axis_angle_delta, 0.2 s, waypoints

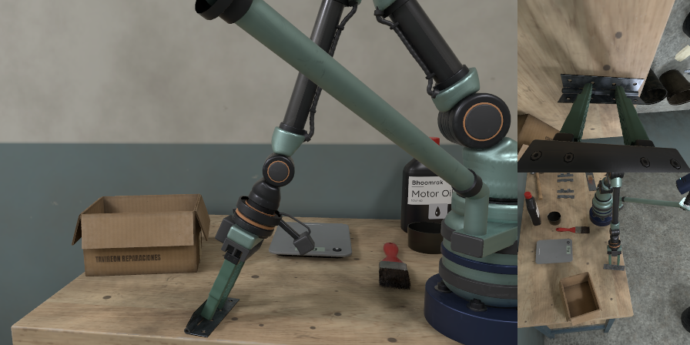R 262 308 18, 28 32 -90, -61 79 10, 36. Camera -316 644 340, 79 -58 -17, -59 -81 -1

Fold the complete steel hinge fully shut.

position: -0.6 -0.1 -0.5; rotation: -0.56 0.78 -0.28 1.6; gripper: 3.6
